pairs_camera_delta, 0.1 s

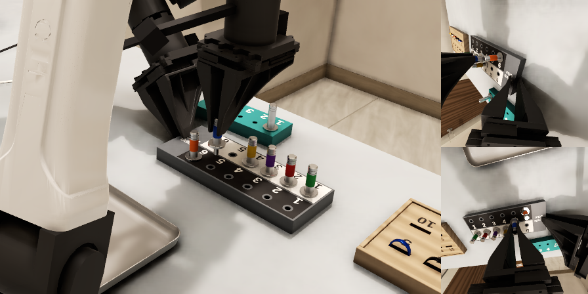R -3 -26 639, -7 87 50, -75 -37 55, 9. L -52 -19 718, 46 89 -2, -60 33 73, 15. Camera 373, 6 -86 -51

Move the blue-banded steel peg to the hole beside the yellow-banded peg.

R: position x=+10 y=-7 z=+11 rotation rx=+0.1 ry=+0.1 rz=+0.0 grip=-1 | L: position x=+0 y=+0 z=+0 rotation rx=+0.0 ry=-0.1 rz=+0.0 grip=-1
